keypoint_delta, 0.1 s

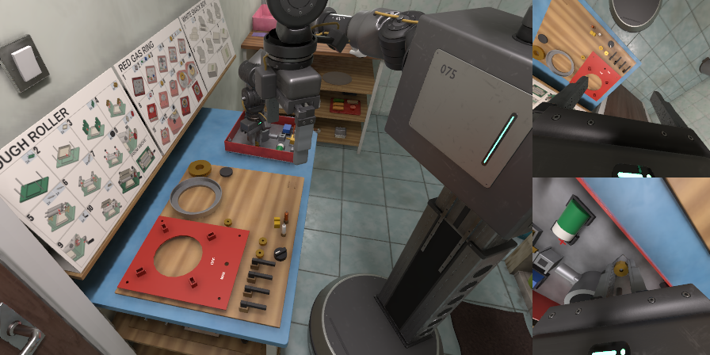R -41 740 984, 0 100 0, -71 0 -71, 24. L 32 292 413, 0 100 0, 33 0 -94, 110. Base. Camera 779, 0 69 73, 100 0 0

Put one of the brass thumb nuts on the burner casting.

R500500499509500512490500489 L500500499 B500500500
